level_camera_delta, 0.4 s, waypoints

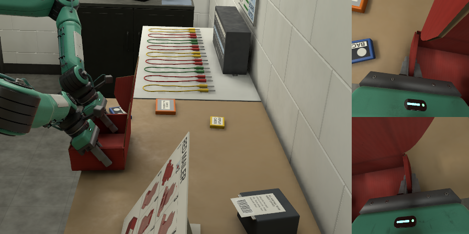R -173 734 1203, 61 79 -1, 0 -1 -100, 9. L -181 744 1433, 60 80 0, 1 -1 -100, 9. Base. Camera 773, 2 44 90, 100 -4 0

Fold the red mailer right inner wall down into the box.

R500509500500500499497 L501505504501500499497 B500500500
